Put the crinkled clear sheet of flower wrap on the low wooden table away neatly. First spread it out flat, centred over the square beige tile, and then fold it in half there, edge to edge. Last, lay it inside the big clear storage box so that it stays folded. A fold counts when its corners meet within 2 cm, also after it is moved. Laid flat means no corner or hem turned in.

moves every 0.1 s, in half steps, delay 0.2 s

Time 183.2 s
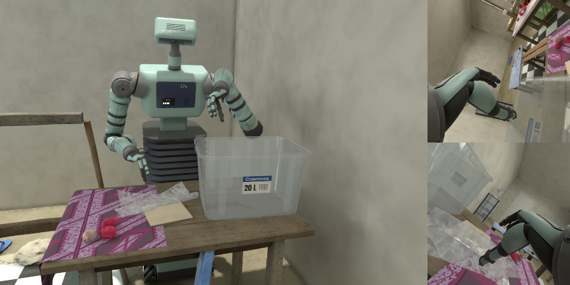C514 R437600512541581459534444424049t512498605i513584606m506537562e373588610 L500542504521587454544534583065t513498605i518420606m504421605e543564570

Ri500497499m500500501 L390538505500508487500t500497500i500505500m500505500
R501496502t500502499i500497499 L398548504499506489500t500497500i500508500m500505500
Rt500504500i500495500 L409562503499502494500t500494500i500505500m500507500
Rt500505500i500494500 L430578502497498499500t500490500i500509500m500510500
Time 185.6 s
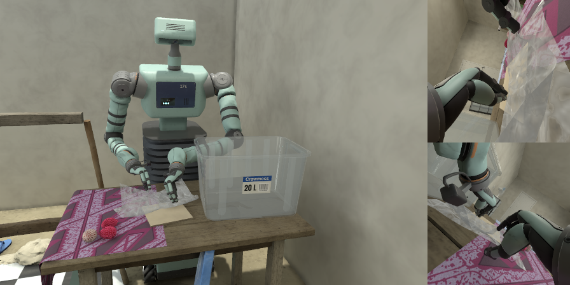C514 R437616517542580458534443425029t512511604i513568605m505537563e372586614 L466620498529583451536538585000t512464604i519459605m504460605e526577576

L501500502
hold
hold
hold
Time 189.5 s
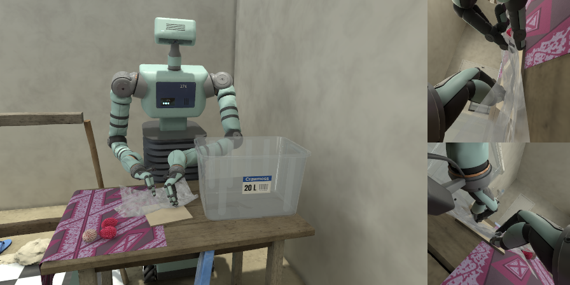C514 R444617508542579454533440427000t512531605i514543605m505537559e379590606 L466621498529583452536538585000t512464604i518459605m503460605e525577576

hold
Rm500500497 L501494502
L500484504
Rm500500498 L499472507498502501500
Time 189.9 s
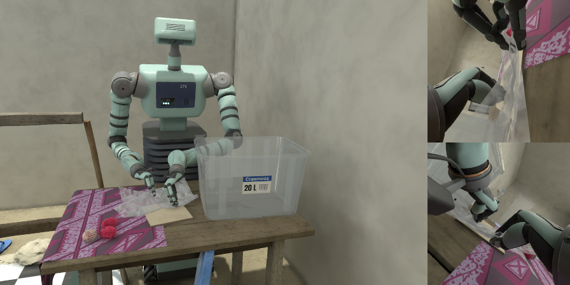C514 R444617508542579454533440427000t512531605i514542605m505537556e379590606 L466621498529583452536538585000t512464604i518459605m503460605e525577576

Rm500501498 L498454510497504499500
L497438512497504499500e520492495
L497432517497502499500e515492495
L499426521497500495500i499507497m500502498e508496498
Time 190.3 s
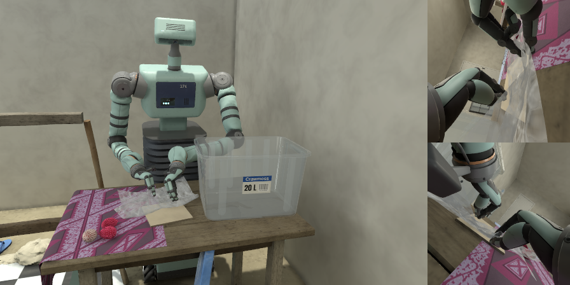C514 R444617508542579454533440427000t512531605i514542605m505538554e379590606 L466614500528582450538538584000t512464604i518459605m503460605e528576576

L497412526498498490500e497500499
R501494502500502500500 L497398528499498489500e491500495
R500484500500504500500 L500388520502504490500t501498499i499502499m501500500e491492486
R498472496501506502500 L504384509507510492500e493482475
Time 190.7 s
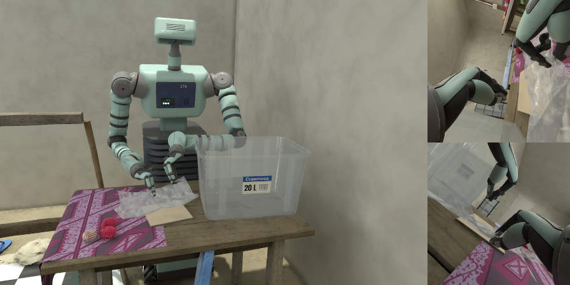C514 R444617508542579454533440427000t512531605i514542605m505538553e380590607 L465596504532580449540538584000t512464604i519459605m503460604e529576576

R501456493504510505500 L510382498512516497500i499502499m500501500e496472464
R502444490505512506500e553506509 L515382491513520500500e502462457
R500436487505514506500e544504495 L525384486513520505500e506456457
R501432484508516507500e536506479 L538390487512516507500t501497499e513456463
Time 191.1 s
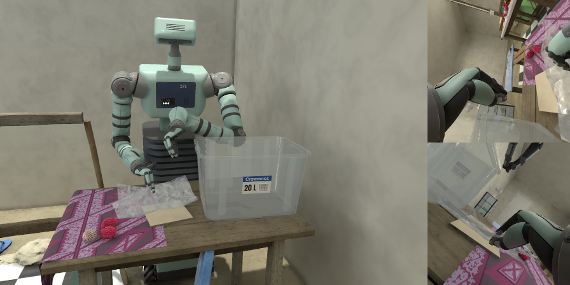C514 R444612507538580454530442425000t512531605i514542605m505538553e385591609 L466574506531582451547531582000t512465604i518458605m504459605e528572571

R504432476511516508500e535508457 L562404491509508509500
R504432467513514509500e536510435 L584422496505500511500
R508434461518514509500e541508412 L599438500501492513500
R512436455520514510500e545502393 L605448502500488513500
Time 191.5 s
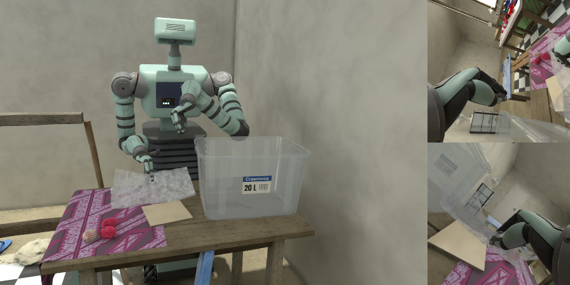C514 R444596502528585456524449417000t512531605i514542605m505538553e395593600 L477549503520587456555527579000t512465604i518458605m503459605e534562564

R517442446525512510500e549492378 L609452502498486514500
R519450442527508510500e549478373 L610456504498484514500
R523460445526504508500e538470383 L610460504498484514500t501498499
R520470453525502506500e525466398 L610464504497482512500i500502500
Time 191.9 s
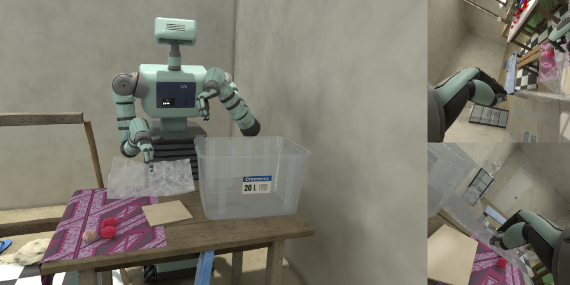C514 R447584491518593469519466408000t512532605i514543605m505538553e405591576 L501538502514589457545533583000t512465604i518458605m503459605e548560569

R513480467518500505500e515472429 L610470504497480512500e540498534
R509486482510500502500e507482459 L612474503495478513500e532502536
L614480502494476511500e528506536
R498496501 L614486502493476510500e525506535
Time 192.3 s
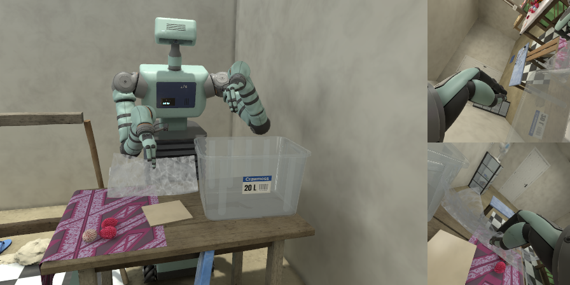C514 R451579482514598484519482404000t512532605i514543605m505538553e409585560 L525531503510590457529539587000t512465604i518458606m503459605e557559577

R498498501 L614490502493474510500e521506530
L614490502493474510500e516504525
L614490502493474510500e512500521
L612490503493472510500e512498516
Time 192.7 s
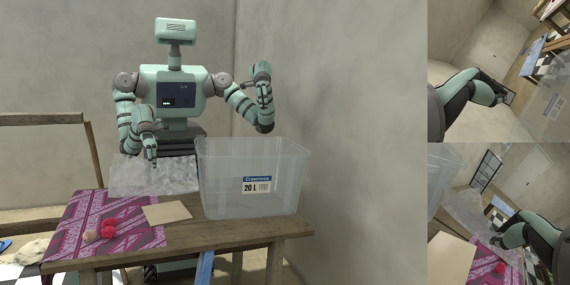C514 R452578481514598485519483403000t512532605i514543605m505538553e409585559 L551529503510589455509545589000t512465604i518458606m503459605e563559584

L612490503493472510500t500497499e511494510
L609490502493474510500e511492504
L596490502495478509500e507490501
L578492501496482506500t501497499
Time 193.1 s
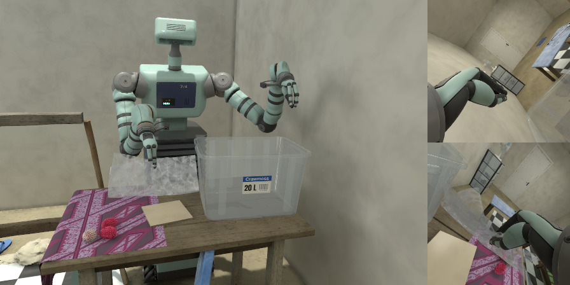C514 R452578481514598485519483403000t512532605i514543605m505538553e409585559 L577527503511587452488549586000t512465604i518458606m503459605e566558587

L551494500497486504500
L527496501498490501500
L511496499i500503499
L500496500
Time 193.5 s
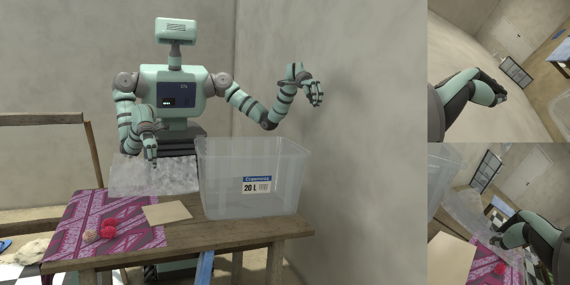C514 R452578482514598485519482403000t512532605i514543605m505538553e409585559 L592526503513587452475550583000t512465604i518458606m503459605e567556588

hold
Li499502499
hold
hold
R496498502 L496496500
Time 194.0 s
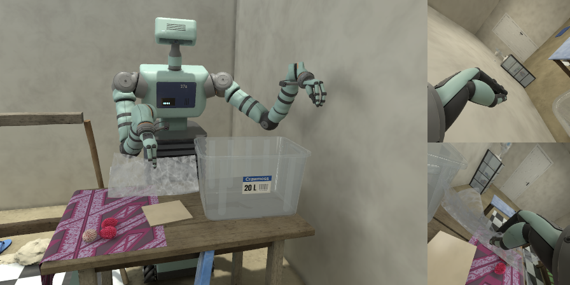C514 R452578481514598485519483403000t512532605i514543605m505538553e409585559 L593526503514587452474550583000t512465604i518458605m503459605e567556588

L494494501
hold
R496496502
hold
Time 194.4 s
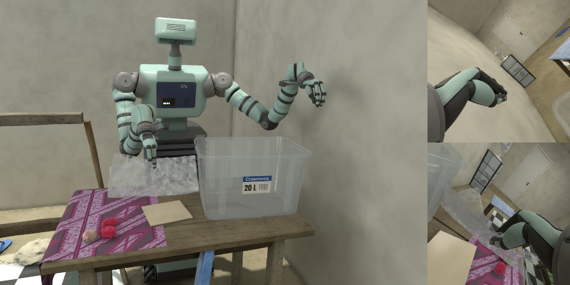C514 R451579481514598485519483403000t512532605i514543605m505538553e409585559 L593526503514587452474550583000t512465604i518458605m503459605e567556587

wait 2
R498498501503500501500e497496488
R498498501507500501500e496492482
R499498498512498503500e498488472
R498498496518498505500e501482464
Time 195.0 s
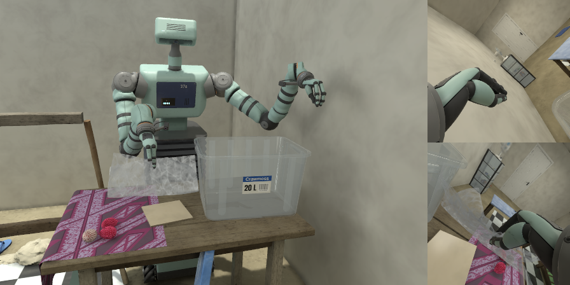C514 R451579482513598487519484403000t512532605i514543605m505538553e408585558 L593526503514587452474550583000t512465604i518458605m503459605e567556587

R497498495525500506500e507476459
R499498494529498506500e515470457
R497500495529498506500e516470459
R497500495529498506500e514470460
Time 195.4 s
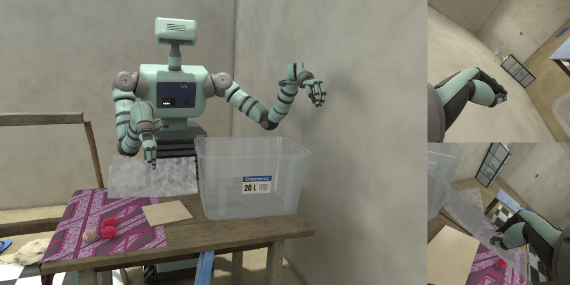C514 R451579481510600503520501402000t512532605i514543605m505538553e410580550 L593526503514587452474550583000t512465604i518458605m503459605e567556587

R497498495527498505500e509472463
R498498496521500503500e501474469
R497498499514500502500e495482476
R498496501508500503500
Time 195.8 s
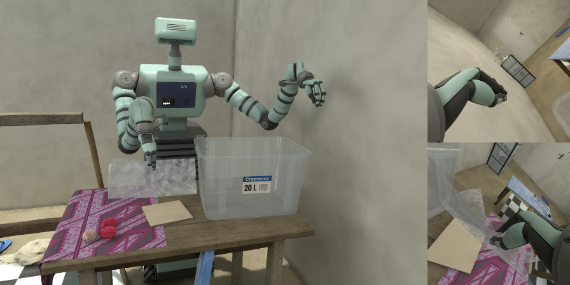C514 R451580480505597522521520404000t512532605i514543605m505538553e412575544 L593526503514587452474550583000t512465604i518458605m503459605e567556587

hold
R498496501
hold
hold
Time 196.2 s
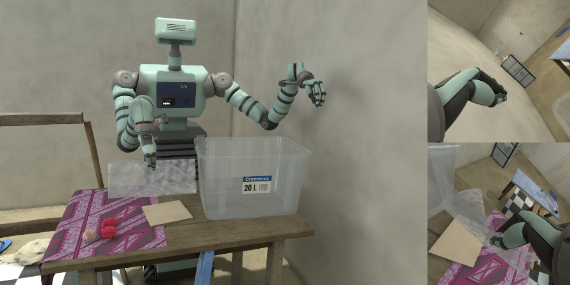C514 R451580480504596529521528406000t512532605i514543605m505538553e413573541 L593526503514587452474550583000t512465604i518458605m503459605e567556587

hold
Re485496492
R498496501e451488475
Re418474457
Re404458450
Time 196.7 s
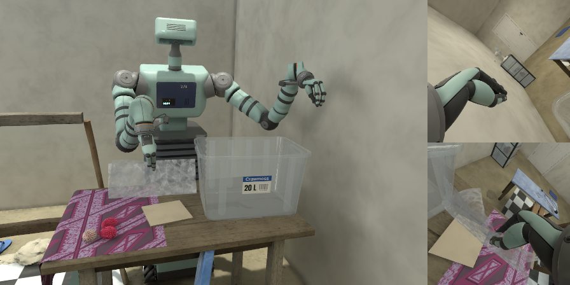C514 R451580480504596529521527406000t512532605i514543605m505538553e411573540 L593526503514587452474550583000t512465604i518458605m503459605e567556587

Re406444449
Re415432449
Re425422453
R499496503e438414458
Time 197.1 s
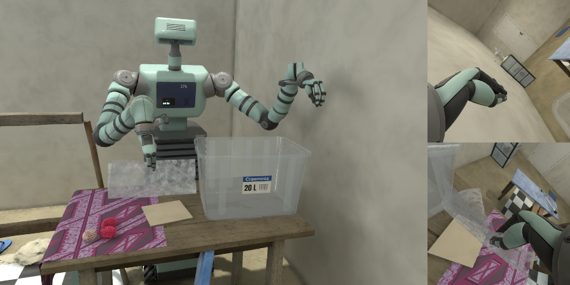C514 R451580480503596528520527406000t512532605i514543605m505538553e388561528 L593526503514587452474550583000t512465604i518458605m503459605e567556587

Re452408463
Re463406469
Re475406474
Re485406478
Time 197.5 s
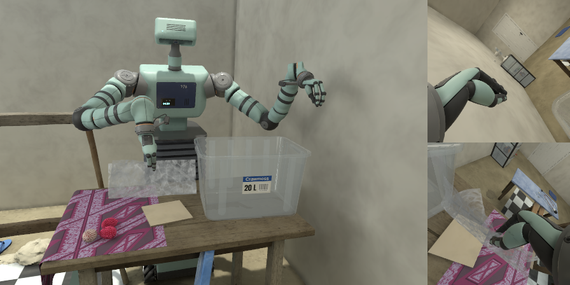C514 R451580480503596528520527406000t512532605i514543605m505538553e377541520 L593526503514587452474550583000t512465604i518458605m503459605e568556587

Re496408482 Lt500498499i500502499
Re504412485
Re513414490
R496496502e514428493
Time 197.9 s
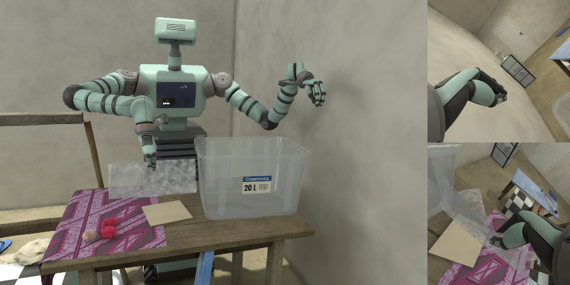C514 R451580480504596529521527406000t512532605i514543605m505538553e375521516 L593526503514587452474550583000t512465604i518458605m503459605e567556587

Re512462497
R496498502
hold
hold
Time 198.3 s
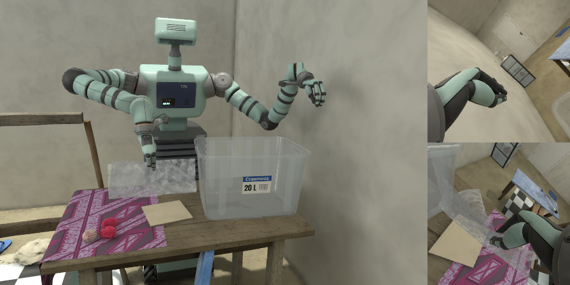C514 R451580480504596529521527406000t512532605i514543605m505538553e376511515 L593526503514587452474550583000t512465603i518458605m503459605e567556587

hold
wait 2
R498508501e501524497 L498508501e519498518
R498526501502500499500e496556491 L499526498t501497500e547496544
R501538502e492578488 L499536498501500502500e564492556
